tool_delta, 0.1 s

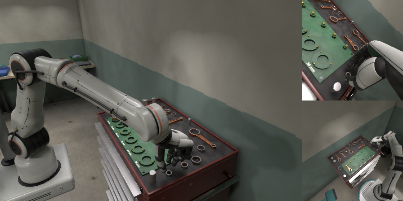R 57 507 540, -2 100 2, 64 0 77, 29, tips 21 41 176, 34 91 178, 9 91 178, -14 57 94, -30 56 85. Base. Camera 562, -1 41 91, 100 1 0

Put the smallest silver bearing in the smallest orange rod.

R492497505500498502499t500500500i500501500m500499500r500500500l500500500 B500500500
